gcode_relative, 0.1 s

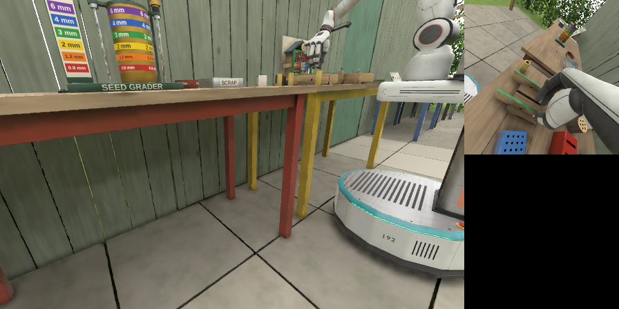R 539 26 913, 0 -1 -100, 8 100 -1, 24, tips 21 44 176, 34 89 178, 9 89 178, -14 57 93, -30 56 84. Base. Camera -35 1263 807, 69 -64 -33, -68 -73 -2

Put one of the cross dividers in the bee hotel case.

G91 G1 X-0.5 Y0.9 Z-2.5 A-0.3 B0.1 C0.3 S24.0
